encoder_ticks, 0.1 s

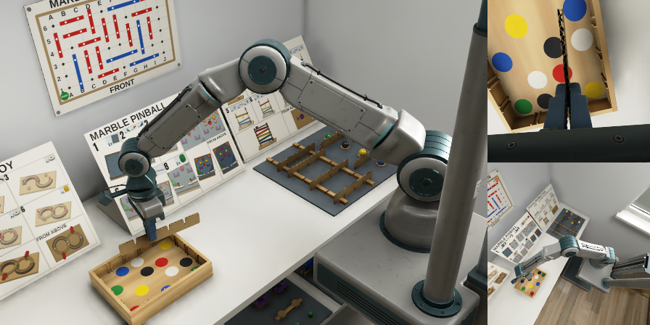R joints -28 55 19 78 -19 50 -28, 537 389 868, -1 1 -100, 98 -18 -1, 3. Torso joints 552. Base. Camera -375 842 1741, 63 -53 -57, -67 -74 -6
1731,2679,2259,2932,1832,2617,1724,3,552,0,0,2048

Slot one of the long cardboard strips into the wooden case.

1692,2737,2274,2825,1810,2667,1669,0,552,0,0,2048
